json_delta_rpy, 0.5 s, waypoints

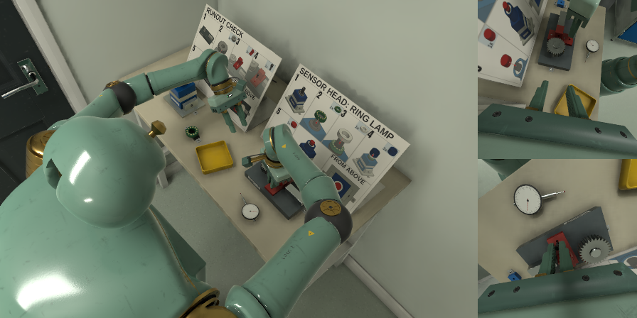R 504 12 923, 1 0 -100, 35 94 0, 9. L 548 209 993, -6 -57 -82, -99 10 0, 35. Base. Camera 33 -311 1827, 41 41 -81, 71 -70 0

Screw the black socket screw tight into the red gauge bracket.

{"right": {"position": {"x": 0.7, "y": -0.7, "z": -11.6}, "rotation": {"roll": -0.3, "pitch": 0.3, "yaw": 0.4}, "grip": 0.00}, "left": {"rotation": {"roll": 0.1, "pitch": 0.0, "yaw": 0.0}}, "base": {"forward": 0.0, "left": -0.1, "turn_left": 0.0}}
